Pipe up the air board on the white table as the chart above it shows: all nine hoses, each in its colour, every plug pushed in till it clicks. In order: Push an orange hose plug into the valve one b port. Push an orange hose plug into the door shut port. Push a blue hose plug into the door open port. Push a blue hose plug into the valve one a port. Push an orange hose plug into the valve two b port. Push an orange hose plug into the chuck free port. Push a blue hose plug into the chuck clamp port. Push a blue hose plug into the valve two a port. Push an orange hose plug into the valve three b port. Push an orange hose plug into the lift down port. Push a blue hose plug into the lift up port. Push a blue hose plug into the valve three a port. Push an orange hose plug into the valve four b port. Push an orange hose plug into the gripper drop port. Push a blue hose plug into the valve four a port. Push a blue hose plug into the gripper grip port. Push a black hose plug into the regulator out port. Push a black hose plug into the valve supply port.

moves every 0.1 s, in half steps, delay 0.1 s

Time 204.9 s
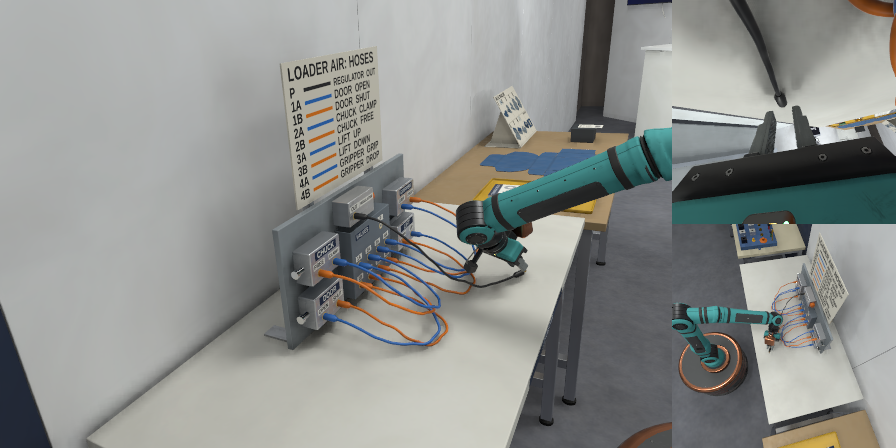C520 R608656551559570539445500584024

hold
hold
hold
hold
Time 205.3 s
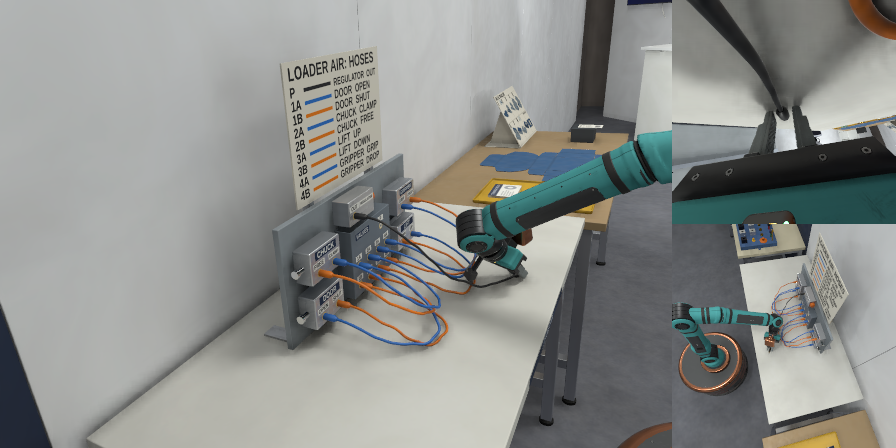C520 R608659551559571539445500584024

hold
R500498500
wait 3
R501498498500500500476
hold
hold
